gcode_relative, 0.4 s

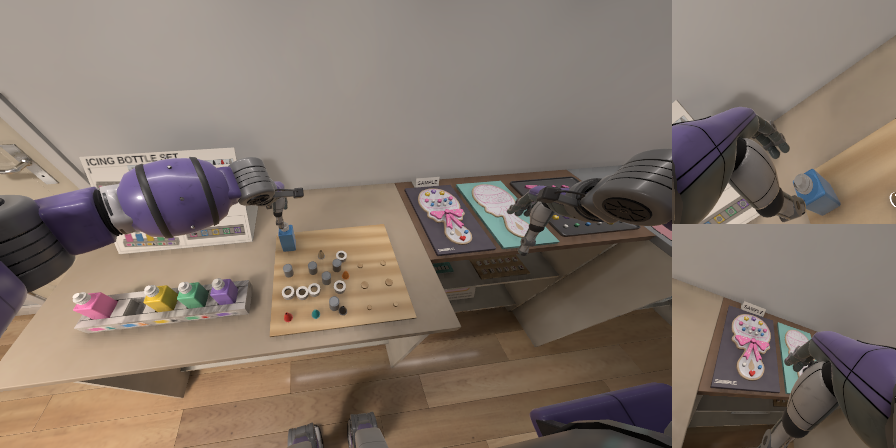R 332 -450 1062, 0 0 -100, 88 -48 0, 96, tips 15 -12 123, 21 106 124, 4 106 125, -13 107 122. L 535 71 980, 0 0 -100, -100 4 0, 58, tips 15 -10 125, 23 -83 126, 6 -84 126, -10 -40 66. Base. Camera 85 -12 1429, 65 -10 -75, -15 -99 0

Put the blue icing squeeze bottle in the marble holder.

T2 G91 G1 X0.3 Y0.6 Z-41.8 A0.0 B0.0 C-0.5 S57.8
